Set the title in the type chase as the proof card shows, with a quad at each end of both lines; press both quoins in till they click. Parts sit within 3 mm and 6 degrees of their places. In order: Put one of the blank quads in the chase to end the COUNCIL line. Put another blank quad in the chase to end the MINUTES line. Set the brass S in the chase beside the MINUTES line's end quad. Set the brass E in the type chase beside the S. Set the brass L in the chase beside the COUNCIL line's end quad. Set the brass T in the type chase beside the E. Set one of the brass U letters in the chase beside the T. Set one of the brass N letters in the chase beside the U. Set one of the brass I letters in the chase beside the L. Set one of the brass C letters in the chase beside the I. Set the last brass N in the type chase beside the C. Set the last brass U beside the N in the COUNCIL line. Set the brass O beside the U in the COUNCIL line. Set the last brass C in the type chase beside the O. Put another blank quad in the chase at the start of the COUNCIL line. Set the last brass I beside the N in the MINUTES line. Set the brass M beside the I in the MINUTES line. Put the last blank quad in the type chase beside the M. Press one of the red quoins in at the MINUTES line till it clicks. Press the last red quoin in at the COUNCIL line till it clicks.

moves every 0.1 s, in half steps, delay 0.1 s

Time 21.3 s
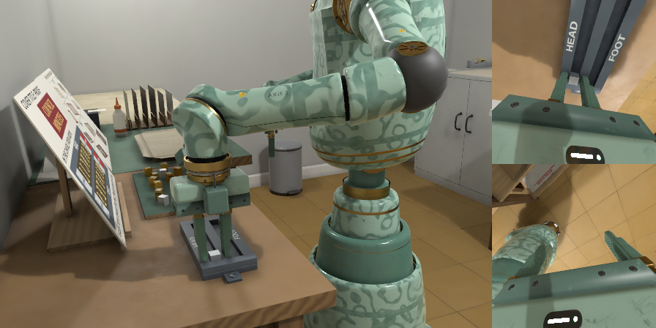C518 R523611647500600500504500600110e591532656 L488584402500600499595500532026e559517400

hold
L500492500
L500478500
L496470508500504500500
L489472525500510500500
L477476551500520500500
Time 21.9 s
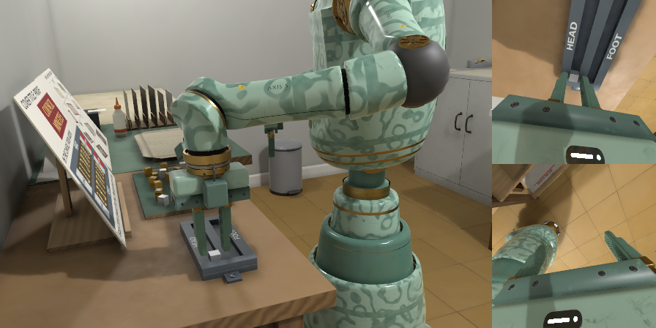C518 R523610647500600500504500600110e591532656 L487579403500600499595500530026e558514399

L462484584500530500500e455532518
L450490607502538500500e438558533
L442492619502540500500e424564546
L442494623500540500500
L440494623500540500500
